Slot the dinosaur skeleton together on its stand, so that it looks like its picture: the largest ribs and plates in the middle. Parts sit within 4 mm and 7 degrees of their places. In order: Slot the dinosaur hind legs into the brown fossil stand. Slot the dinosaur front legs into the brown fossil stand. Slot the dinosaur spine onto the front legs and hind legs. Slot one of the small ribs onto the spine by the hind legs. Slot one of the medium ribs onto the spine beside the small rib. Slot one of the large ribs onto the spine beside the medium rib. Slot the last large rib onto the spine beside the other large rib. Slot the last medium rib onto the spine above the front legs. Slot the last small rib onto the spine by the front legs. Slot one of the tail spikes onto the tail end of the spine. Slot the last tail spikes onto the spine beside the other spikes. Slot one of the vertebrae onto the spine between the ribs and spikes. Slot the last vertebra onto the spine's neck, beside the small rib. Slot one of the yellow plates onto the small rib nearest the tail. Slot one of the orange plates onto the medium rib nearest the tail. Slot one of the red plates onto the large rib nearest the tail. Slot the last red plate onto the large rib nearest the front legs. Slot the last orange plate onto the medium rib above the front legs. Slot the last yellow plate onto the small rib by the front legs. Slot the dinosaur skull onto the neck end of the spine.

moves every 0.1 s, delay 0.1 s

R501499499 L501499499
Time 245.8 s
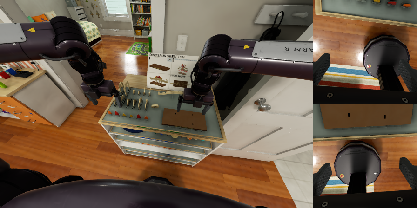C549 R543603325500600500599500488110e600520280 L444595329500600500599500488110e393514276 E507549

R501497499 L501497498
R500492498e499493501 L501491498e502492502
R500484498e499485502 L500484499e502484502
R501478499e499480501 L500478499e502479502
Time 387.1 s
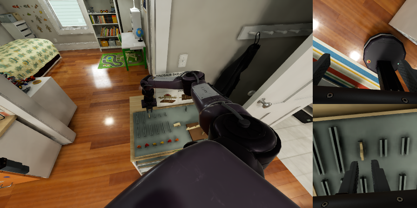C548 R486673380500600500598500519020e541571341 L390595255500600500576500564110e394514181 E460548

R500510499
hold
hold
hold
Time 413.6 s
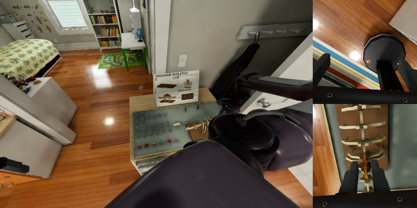C548 R612646352500600500482500598020e614541287 L390595255500600500576500564110e392514182 E460548

R463503487
R455509485
R451511484
R450512483e500508507
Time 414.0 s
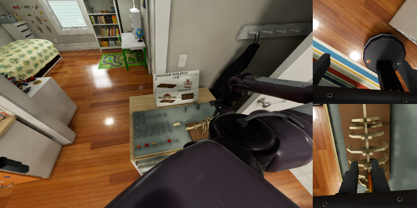C548 R594647347500600500482500598020e614541286 L390594255500600500576500564110e392514182 E460548

R450513483
R450513483
R450512482
R450512483
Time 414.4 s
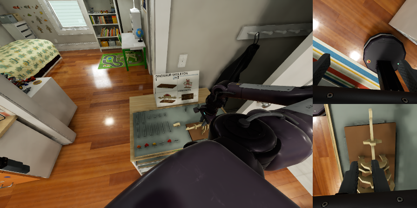C548 R575653341500600500482500598020e613544291 L390595255500600500576500564110e392514182 E460548

R450512483e489513530
R450512483
R451512483
R451513483
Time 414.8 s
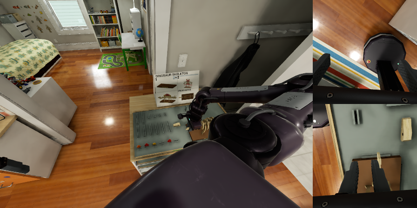C548 R553658334500600500482500598020e608549304 L390595255500600500576500564110e393514182 E460548

R451514483
R455517485
R461520487
R476521491
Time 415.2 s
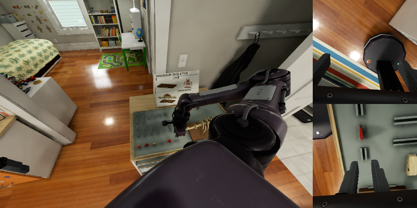C548 R532665327500600500482500598020e595556322 L390595255500600500576500564110e393514182 E460548

R490518495
R498511498
hold
hold
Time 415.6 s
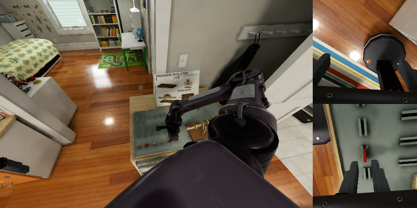C548 R525673325500600500482500598020e587561328 L390595255500600500576500564110e393514181 E460548

hold
R500506500501500500500
R501513500
R501516499
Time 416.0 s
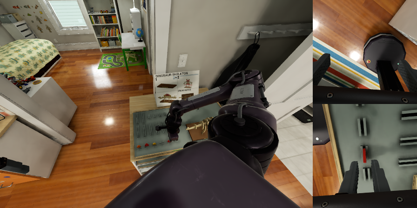C548 R525674325500600500482500598020e587561329 L390595255500600500576500564110e393514181 E460548

R501516500
R501515499e491504506
R501512499
R500506500
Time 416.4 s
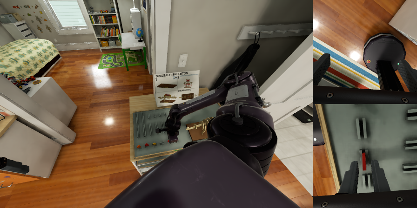C548 R525682325500600501482499598020e583564331 L390595255500600500576500564110e393514181 E460548

hold
hold
R500499499500500500480
hold
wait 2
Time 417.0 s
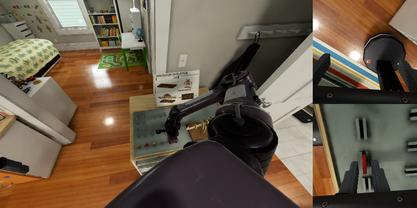C548 R525683325500600500482500598020e583564331 L390594255500600500576500564110e393514181 E460548

hold
hold
R501498499
R501491499
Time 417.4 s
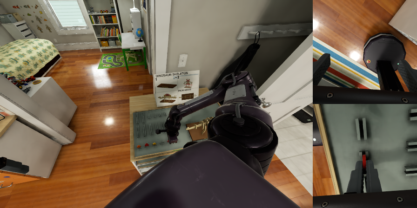C548 R525683325500600500482500598004e583564331 L390595255500600500576500564110e393514181 E460548

R502483500
R511475503
R522470505
R533471509
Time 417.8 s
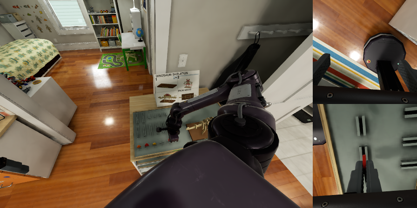C548 R527676326500600501482499598004e588561328 L390595255500600500576500564110e393514181 E460548

R541475511
R543477513
R543478513
R543478513
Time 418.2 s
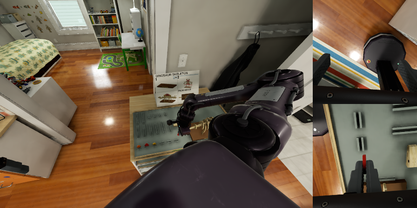C548 R546663332500600501482499598004e605550309 L390594255500600500576500564110e393514182 E460548

R543479513
R543479513e515489467
R544478512e513493467
R543478513
